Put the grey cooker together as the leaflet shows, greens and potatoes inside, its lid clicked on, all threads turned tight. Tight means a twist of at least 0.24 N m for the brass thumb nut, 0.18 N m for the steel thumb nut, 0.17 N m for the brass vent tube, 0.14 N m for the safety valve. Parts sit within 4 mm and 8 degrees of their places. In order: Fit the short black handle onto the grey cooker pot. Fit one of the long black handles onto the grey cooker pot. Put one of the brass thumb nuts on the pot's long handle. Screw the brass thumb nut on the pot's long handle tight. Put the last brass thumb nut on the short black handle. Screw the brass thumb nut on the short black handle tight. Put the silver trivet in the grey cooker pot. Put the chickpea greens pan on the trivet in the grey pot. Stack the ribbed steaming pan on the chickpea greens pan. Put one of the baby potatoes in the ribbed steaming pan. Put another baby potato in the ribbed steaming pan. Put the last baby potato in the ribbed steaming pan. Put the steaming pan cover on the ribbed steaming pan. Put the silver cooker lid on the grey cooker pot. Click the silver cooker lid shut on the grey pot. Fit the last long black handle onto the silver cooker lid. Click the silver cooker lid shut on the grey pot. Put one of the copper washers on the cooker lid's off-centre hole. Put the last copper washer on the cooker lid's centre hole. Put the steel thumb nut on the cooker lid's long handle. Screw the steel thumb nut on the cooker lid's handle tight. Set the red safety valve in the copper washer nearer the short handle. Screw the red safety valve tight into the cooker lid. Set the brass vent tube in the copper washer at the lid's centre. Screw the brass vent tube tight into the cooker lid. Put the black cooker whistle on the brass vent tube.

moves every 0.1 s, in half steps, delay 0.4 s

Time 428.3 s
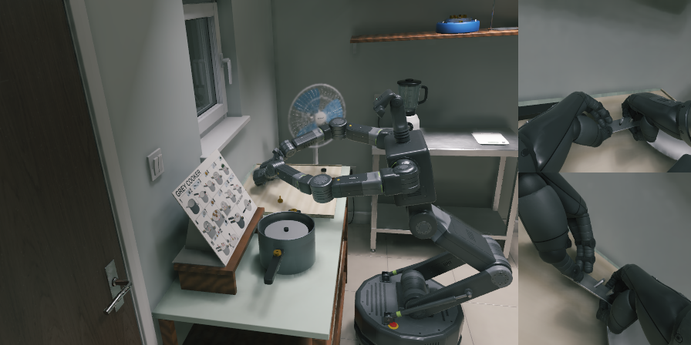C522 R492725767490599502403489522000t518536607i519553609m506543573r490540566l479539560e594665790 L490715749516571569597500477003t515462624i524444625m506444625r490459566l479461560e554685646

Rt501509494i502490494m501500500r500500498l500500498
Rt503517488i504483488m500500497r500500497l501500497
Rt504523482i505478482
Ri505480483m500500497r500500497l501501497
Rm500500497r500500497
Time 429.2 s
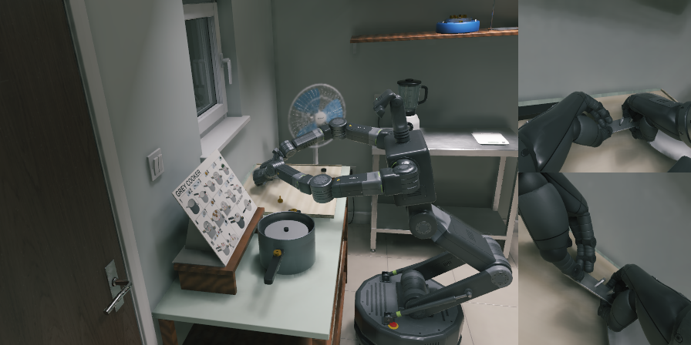C522 R492725767490599502403490522000t518541606i519550607m506545569r490540562l479540556e594665790 L490715748516571569597500477003t515462624i524444625m506444625r490459566l479461560e554685646

R502492498m500500497l500501498
R502486498r500501498 L504496499
R502480498i505481484r500501498l500501498 L504488499
R502470498t504522484i505481485 L502478498m500498501
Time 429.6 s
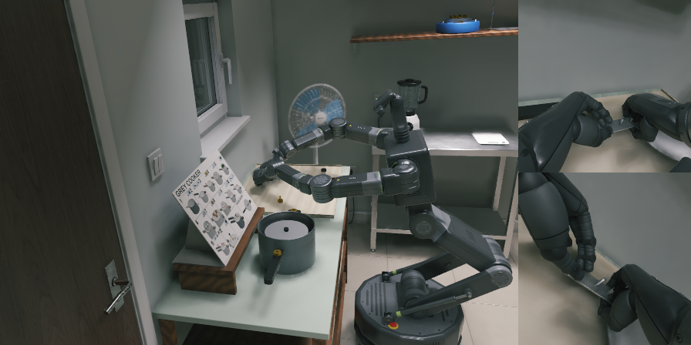C522 R492725767490599502403490522000t518541606i519550607m506545565r490540559l478540554e594665790 L490715748516571569597500477003t515462624i524444625m507444625r490459566l479461560e554685646

R502456498t503521484i504482485r500502499 L503466496
R500446498t503519487i504484487 L505456497m499498501
R501442496t502516490i503486490m500500501r500501501l501500501e499474494 L505456497e497474504
R500444498t502516489m500500502e499472494 L505462497m499498502e499476506
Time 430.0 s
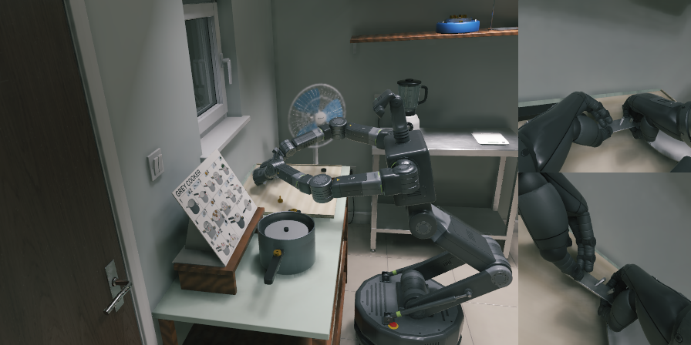C522 R493724767490599502403490522000t518541606i519550607m506545563r490541557l478541551e594664790 L490714748516571569597500477003t515462624i524444625m507444625r490459566l479461560e554684646

R502444498t502515490i503487490r500500502l501499502 L503470496e501482506
R502456498t502513491i502488491m500499502r500499501 L503478496
Rt502514491i503488491r500499501
Rt502514490l500500501
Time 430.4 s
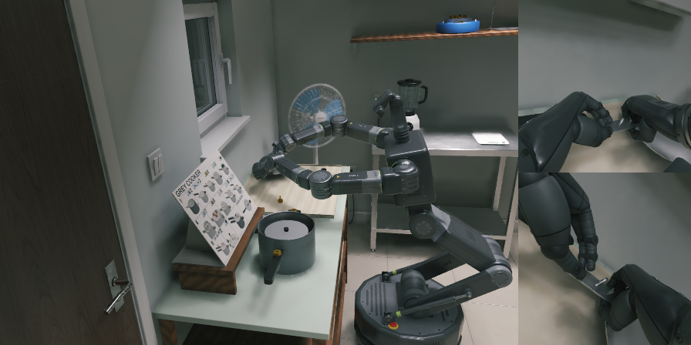C522 R492716767490599502403490522000t517541607i519551608m506545563r490543557l478542551e595661790 L490704749516571569597500477003t515462624i524444625m506444625r490459566l479461560e553680645

hold
R502488498 Lm500497501
Rt502515490i503487490
hold
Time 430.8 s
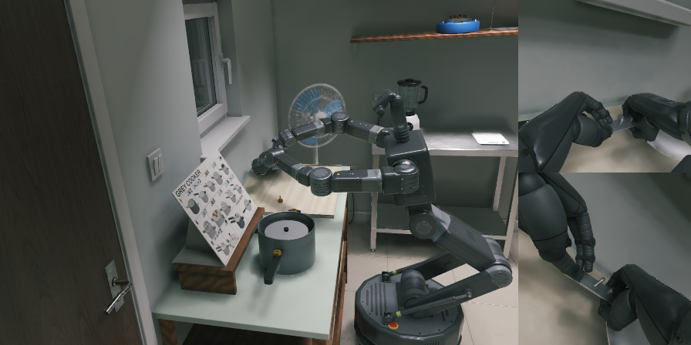C522 R493710767490599502403490522000t517541607i519551608m506544566r490542558l479541553e595657790 L490700748516571569597500477003t515462624i524444625m506444626r490459566l479461560e553676646

L505504497
Ri503488491
hold
hold
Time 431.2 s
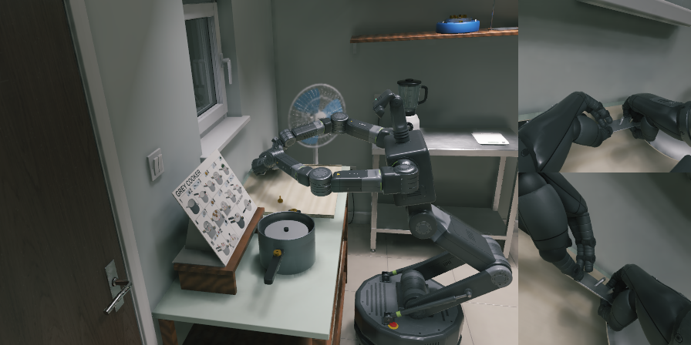C522 R492710767490599502403490522000t517541607i519551608m506544566r490542558l479541553e595657790 L490700749516571569597500477003t515462624i524444625m506444625r490459566l479461560e553676646

R513482492500504500500t502514490 L511496491500502500500m500498501
R526470487500506500500 L522486487500506500500
R543454480500510502500 L535470481500510500500
R556444475500514500500 L546460476498514500500
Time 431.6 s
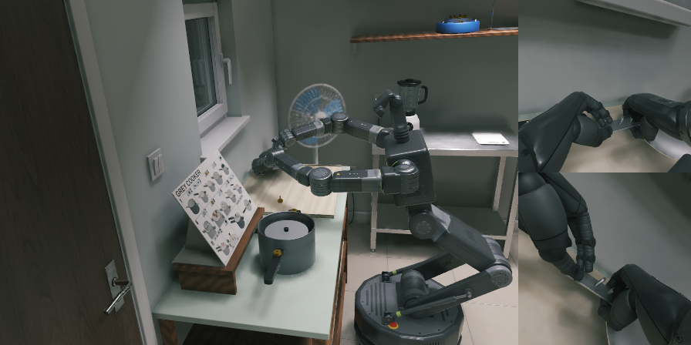C522 R492710767490599502403490522000t517541607i519551608m506544566r490542558l479541553e595657790 L490700749516571569597500477003t515462624i524444625m506444625r490459566l479461560e553676646

R569434469500518500500 L556448471498518500500
R580426464500520500500i503487490e527450510 L565440466498522500500
R586420461500522500500e528448504 L571434465498524500500
R588418460500524500500e526448500 L573432466500524500500
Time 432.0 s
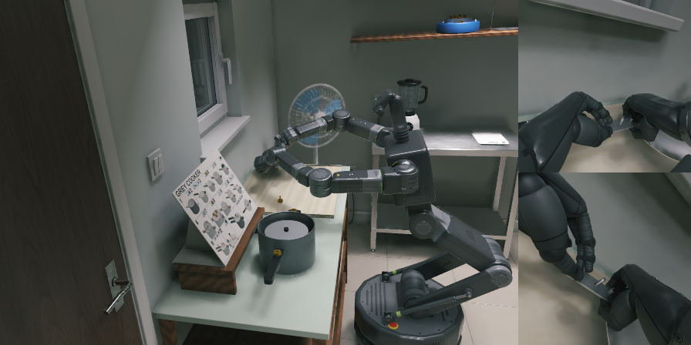C522 R498705765489599503405489528000t517541607i519551608m506544566r490542558l479541553e598654792 L495695746519570568596501472003t515462624i524444625m506444625r490459566l479461560e552676641

R586422461500524498500e523452495 L573434466500524500500
R582424463500522498500e522448489 L569436467498524500500
R573434468500520498500e518456488 L562446472498522500500
R560444474500516498500e514466490 L549456478498518500500
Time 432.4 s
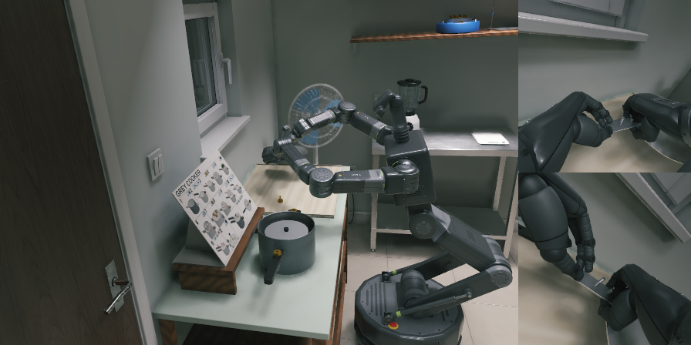C522 R514692758489599504410488541000t517541607i519551608m506544566r490542558l479541553e604645795 L508682740528571565591501459003t515462624i524444625m506444625r490459566l479461560e551671632

R543456482500512498500e509476491 L536468485498512498500
R530468488e505482491 L526480489498508498500
R515480492500504500500e503490494 L515492492m499499501
Re500496498 L507498495500502500500
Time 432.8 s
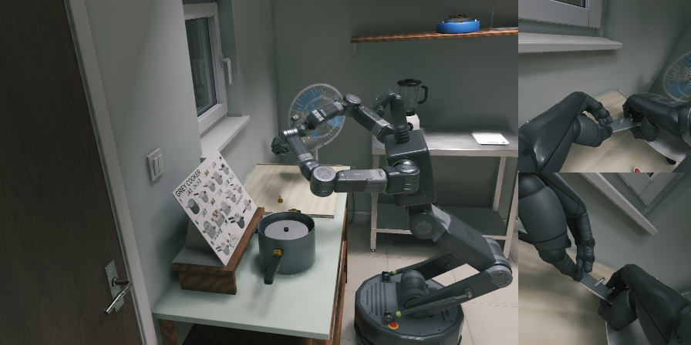C522 R530679751489599506417488554000t517541607i519551608m506544566r490542558l479541553e609635794 L521669734537571560584502446003t515462624i524444625m507443625r490459566l479461560e552667625

hold
Lm500499501
Lm500499502
R504490499 B501502501
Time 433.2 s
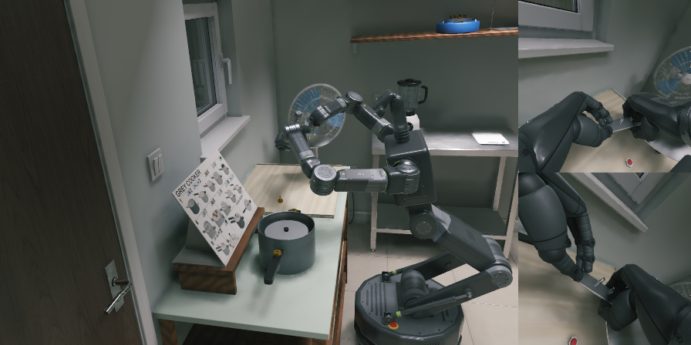C522 R535675749490599506420488558000t517541607i519551608m506544566r490542558l479541553e611632792 L526665733540571558581501442003t515462624i524444625m506443625r490459566l479461560e552665623

B502507504
B504515509
B506524515
Lm500498500 B508533520
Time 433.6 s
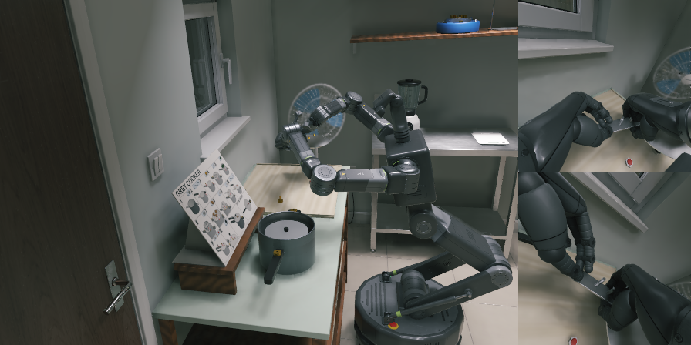C522 R535675749490599506420488558000t517541607i519551608m506544566r490542558l479541553e611632792 L526665733540571558581501442003t515462624i524444625m506444626r490459566l479461560e552665623

R499490492 B510540523
R503490496500500500500 B512546527
B513552531
B514557534
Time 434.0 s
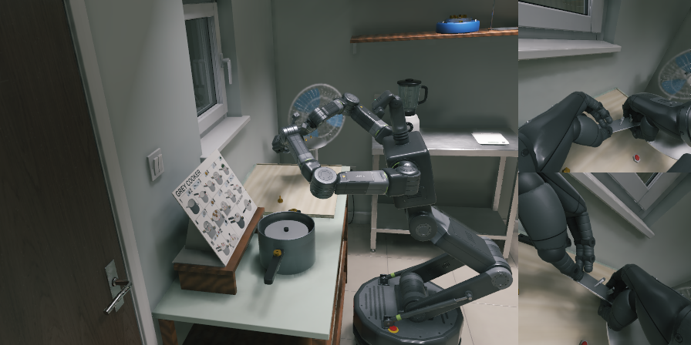C522 R529675738490599506418488556000t517541607i519551608m506544566r490542558l479541553e605632785 L520665721538571559583501444003t515462624i524444625m506445626r490459566l479461560e551665614

L503504496 B515561536
B515564539
B516567541
B516568540
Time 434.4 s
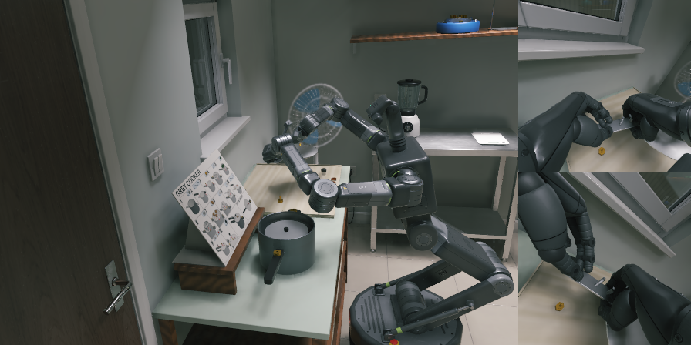C522 R515675706490599505413489548000t517541607i519551608m506544566r490542558l479541553e588632762 L508665689533571562588501452003t515462624i524444625m506444625r490459566l479461560e548665587

B516569540
B516568540
B516565539
B515562538
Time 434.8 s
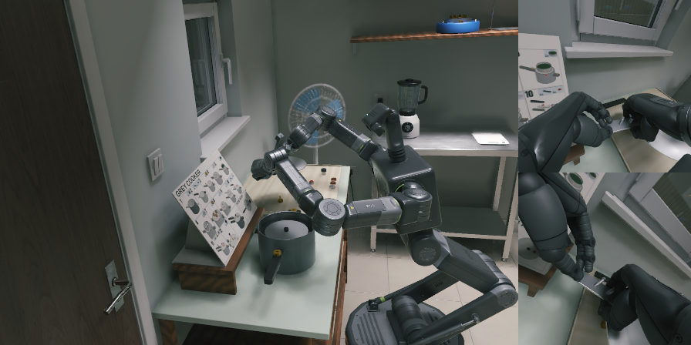C522 R501675662489599504408489538000t517541607i519551608m506544566r490542558l479541553e567632727 L496665644526571566593501462003t515462624i524444625m506444625r490459566l479461560e547665549

B514559536
B513554532
B512549529
B510541525
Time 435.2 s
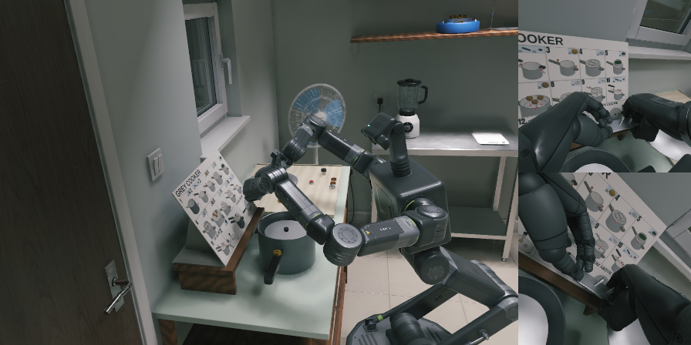C522 R492675615489599503404489526000t517541607i519551608m506544566r490542558l479541553e549632688 L489665597518571569596501474003t515462624i524444625m506444625r490459566l479461560e551665509

R501490506 B509535521
B507527516
B505519511
B503511506
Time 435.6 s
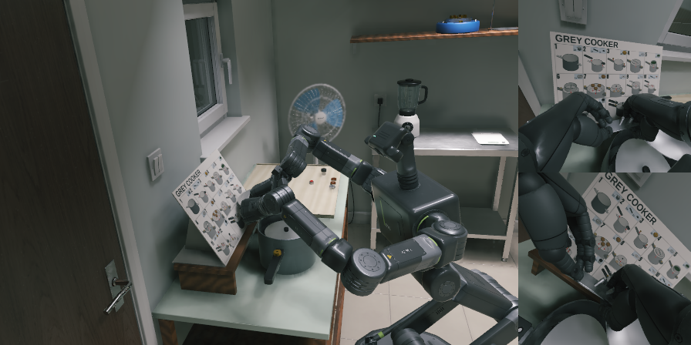C522 R489675578489599502402488517000t517541607i519551608m506544566r490542558l479541553e539632654 L488665559511571570599501483003t515462624i524444625m506444625r490459566l479461560e558665476

hold
hold
Lm499499502
hold
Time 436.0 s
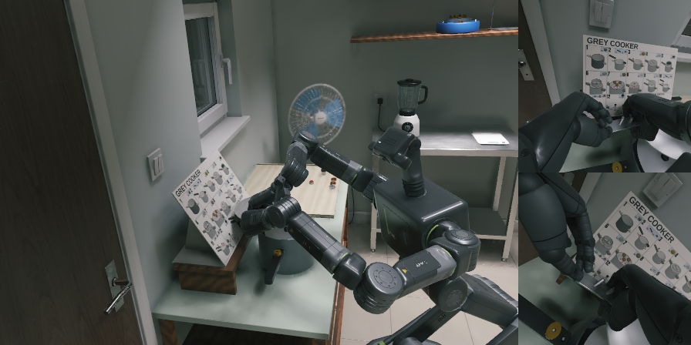C522 R489675560489599501401488513000t517541607i519551608m506544566r490542558l479541553e535632636 L488665541508570571599501487003t515462624i524444625m506444625r490459566l479461560e564665459

hold
hold
Lm500498501
hold
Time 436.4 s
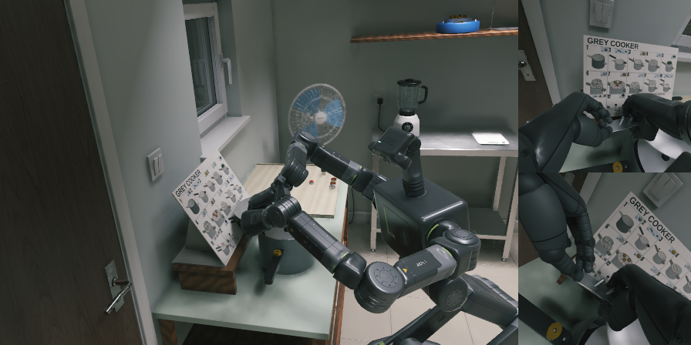C522 R489675561489599501401489513000t517541607i519551608m506544566r490542558l479541553e534632635 L488665542508571570599501488003t515462624i524444625m506444626r490459566l479461560e564665458

hold
R512496498500502500500 L510506497500502500500m500498500
R525502495500504500500 L521514493498504500500
R542512490500508500500 L536524489498508500500
R554516489500510500500 L544532488498510500500m500498501
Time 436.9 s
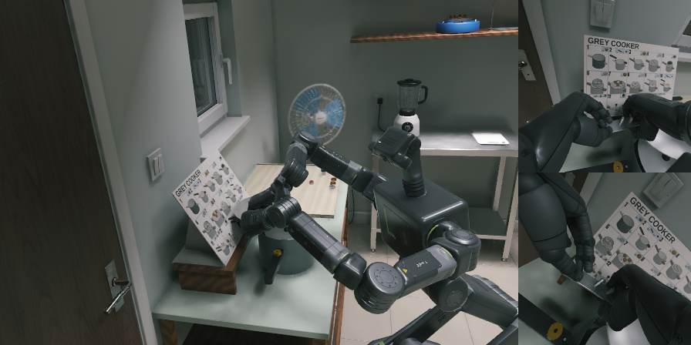C522 R489675560489599501401489513000t517541607i519551608m506544566r490542558l479541553e534632635 L488665542508571570599501488003t515462624i524444625m506445626r490459566l479461560e564665458

R558518488500510500500 L548534486500512500500
R554518489500510500500 L546530488500510500500
R544514492500510500500 L538526491498508498500
R529506496 L527520494498506498500
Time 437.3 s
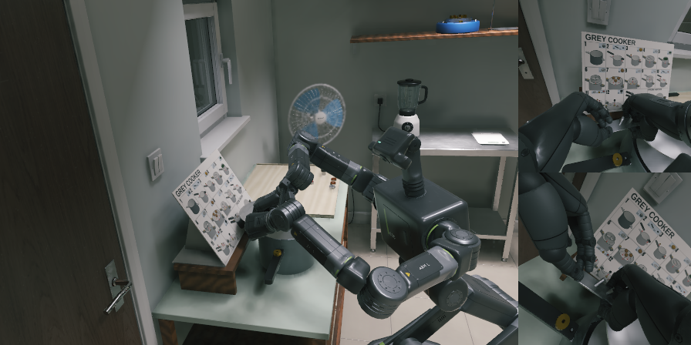C522 R494678559489599501402489516000t517541607i519551608m506544566r490542558l479541553e534631634 L493668541510571570599502484003t515462624i524444625m506444625r490459566l479461560e565667456

R516498500
hold
Rt502515490
Lm500499501
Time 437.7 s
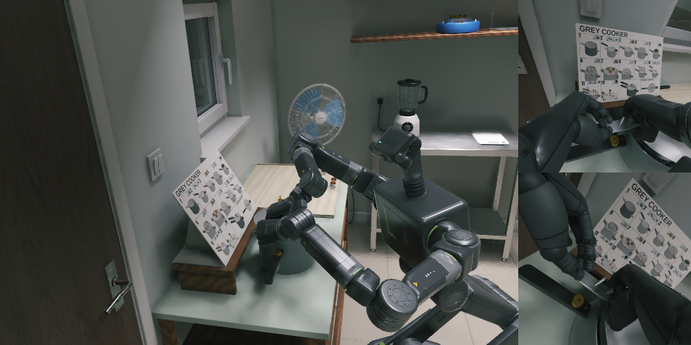C522 R504683557488599502403488523000t517541607i519551608m506544566r490542558l479541553e533631630 L501672539515571569597502478003t515462624i524444625m506444625r490459566l479461560e569672450

hold
Rt502514490
hold
hold
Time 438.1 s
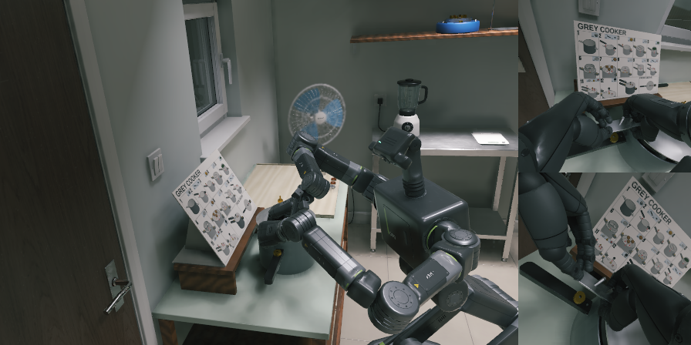C522 R505683557489599502403488523000t517541607i519551608m506544566r490542558l479541553e533631629 L502673538515571569597501477003t515462624i524444625m506444625r490459566l479461560e570673449

Rt502515490
hold
Lm499499501
Rt502514490
hold
R502494500e502496498 L502508498
R502500500t502515490e502496498 L502514498
R502506500500500498500 L502520498500500498500
R502508500 L502522498501500496500
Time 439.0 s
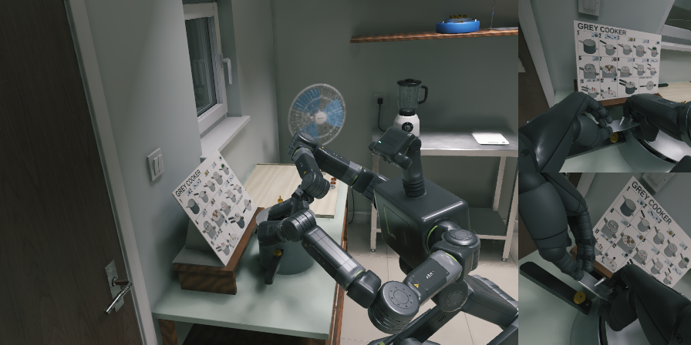C522 R505683557489599502403488523000t517541607i519551608m506544566r490542558l479541553e533631629 L502673538516571569597501477003t515462624i524444625m506444625r490459566l479461560e570673449

R502508500500500498500t502514490 L502522498
R504506501 L502522498
R504506501 L502522498498500498500
R502506500500500500500 L502522498
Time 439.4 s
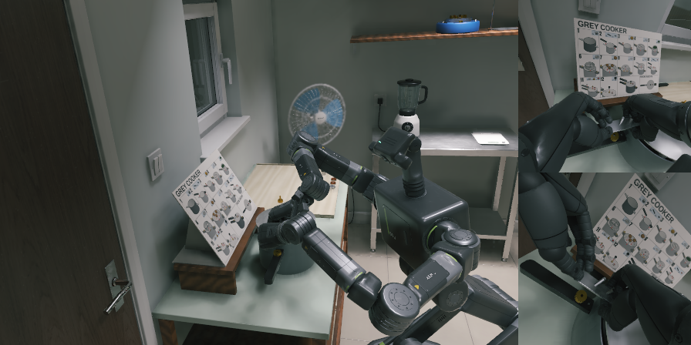C522 R505686557490599503403489523000t517541607i519551608m506544566r490542558l479541553e533631628 L502675538516570569597501477003t515462624i524444625m506444625r490459566l479461560e570674449

R502504500504500499500t502515490 L502518498
R502498500515500496500 L502514498
R502492498521502495500 L502506498
R502492498525502495500t502514490i503488491 L502500498
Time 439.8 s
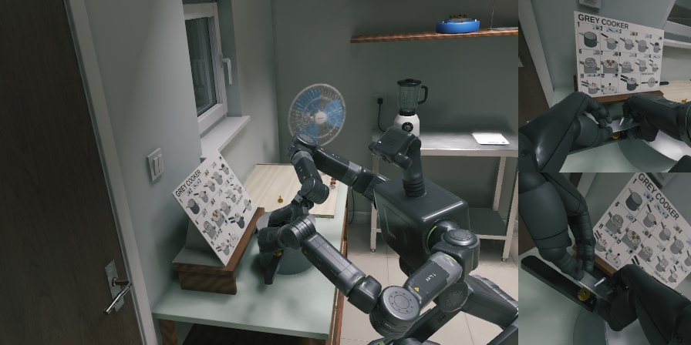C522 R505689557490599503403490523000t517541607i519551608m506544566r490542558l479541553e532632628 L502679538517570569597500476003t515462624i524444625m506444625r490459566l479461560e571676449

R502492498523502495500e504484458 L501492494m500499500
R502494498523502495500t502515490i503487490e512472457 L499482490
R502502500517502494500t502511493i502491493m500500501r500500501e513474463 L498480488
Rt500497500i499505500m500500504r500499503l501499502 Lm500501500
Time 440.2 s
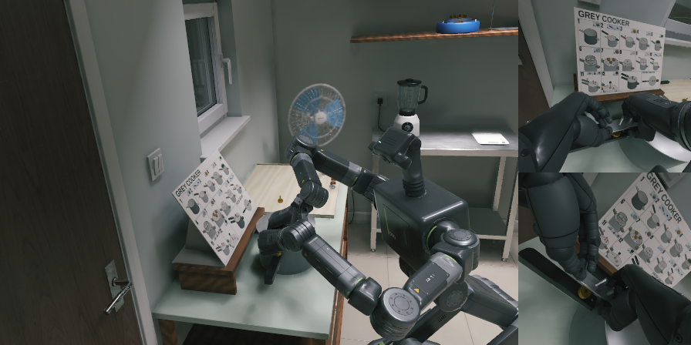C522 R505690557493599514403490523000t517541607i519551608m506544566r490542558l479541553e531632624 L502680538517570569597499477003t515462624i524444625m506444626r490459566l479461560e571677449

Rt497479503i497523503m500500505r500497504l501498503
R502498500500500500500t496473503i496525503m500500503r500499506l500499502
R502498500t498476502i497525501m500500503l500500502
Rt500488500i498512500m500500504l500500502 L502496500
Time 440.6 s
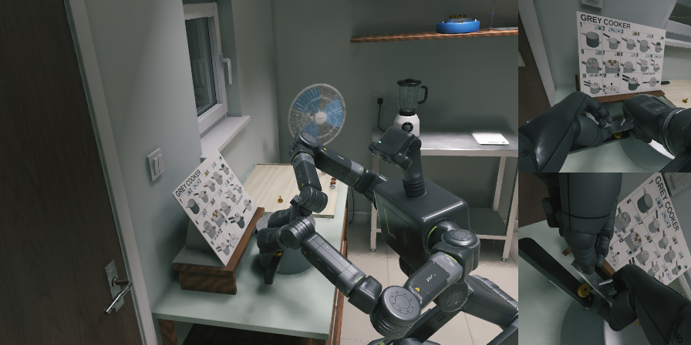C522 R505690557497596527403490523000t517541607i519551608m506544566r490542559l479541554e533627616 L502677536517571569597499477004t515462624i524444625m506443626r490459566l479461560e571675448

Rt501496500i499504500
Rm499500505l500500502
Ri500499500l500500502
hold
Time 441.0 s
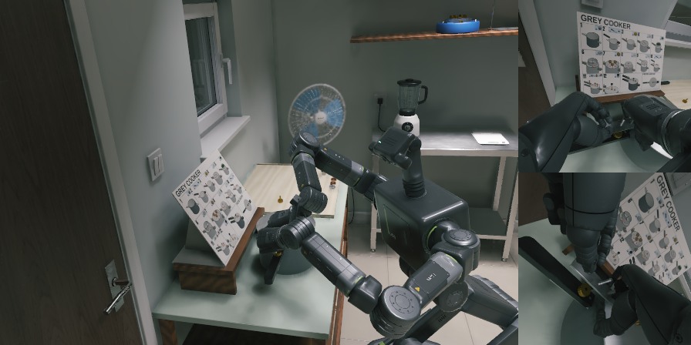C522 R505690557497596527403490523031t514515610i515579610m506543571r490540565l479539557e533627615 L501677536517571569597499477003t515462624i524444625m506444626r490459566l479461560e571675448

Rm500501500
Rm501500498
hold
Rm500500498
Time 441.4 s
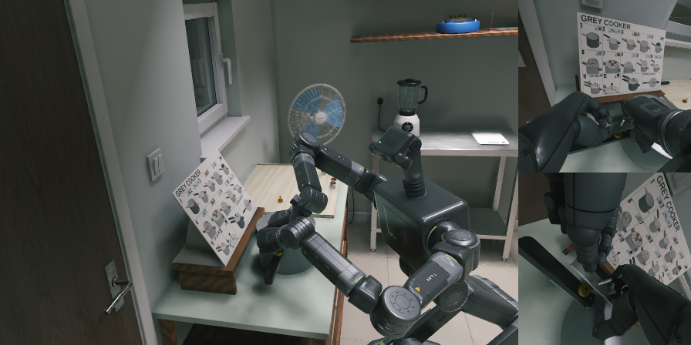C522 R505690557497596527403490523034t515513610i515580611m506543577r490540566l479539560e533627615 L501677536517570569597499477003t515462624i524444625m506444626r490459566l479461560e571675448

hold
R502498502m500500499 L502498502
hold
hold
R502498502
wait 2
R502482502
R503462506t500501500
R507442523494500499500t500503500i500497500l500500499 L502498502
R512432546488500498500t500501498i500499498l501500500
R520442577478500497500t500503500i500497499e531494611
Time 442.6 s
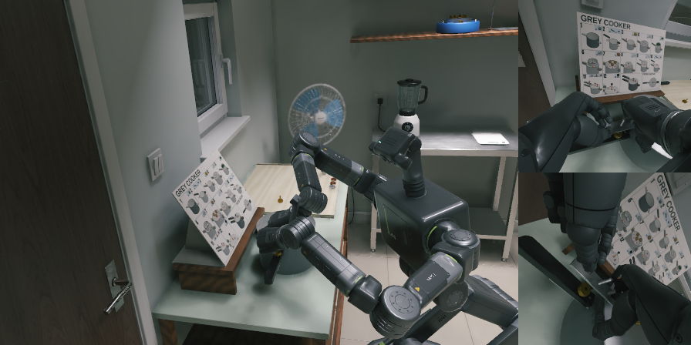C522 R505691558497596527403490523034t515513610i515580611m506543574r490540566l479539560e533627616 L501677536517570569597499477003t515462624i524444625m506444626r490459566l479461560e571675449

R525464596474500498500t500506499i501494498m500500497r500500497l500500498e536512634
R525494598472500498500t500499500i500501500m500500501r500500501l500500501e536536638
R522518588476500497500m500500501l500500501e532550619
R517526565482500496500t500496499
